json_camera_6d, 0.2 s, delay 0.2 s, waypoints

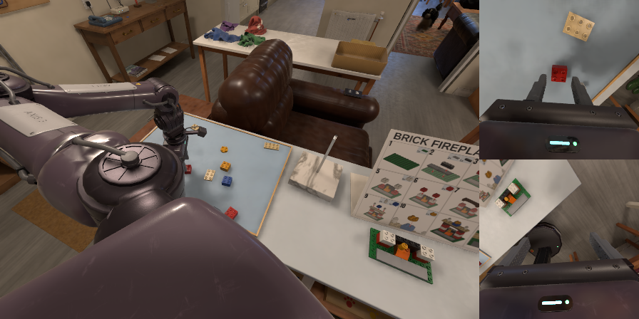R 517 237 170, 4 63 78, 51 66 -56, 110. L -204 11 734, 0 64 77, 4 77 -64, 45. Base. Head 54 50. Camera 635, 0 -63 -77
{"right": {"position": [0.517, 0.237, 0.170], "rotation": [0.860, -0.416, 0.295, 0.509, 0.657, -0.556], "gripper": 0.110}, "left": {"position": [-0.204, 0.011, 0.734], "rotation": [0.999, -0.033, 0.024, 0.041, 0.771, -0.635], "gripper": 0.045}, "base": [0.000, 0.000, 0.000], "head": [0.941, 0.881]}

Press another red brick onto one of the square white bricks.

{"right": {"position": [0.517, 0.238, 0.170], "rotation": [0.859, -0.415, 0.299, 0.511, 0.657, -0.554], "gripper": 0.110}, "left": {"position": [-0.207, 0.015, 0.741], "rotation": [0.999, -0.032, 0.025, 0.041, 0.773, -0.634], "gripper": 0.045}, "base": [0.000, 0.000, 0.000], "head": [0.940, 0.880]}
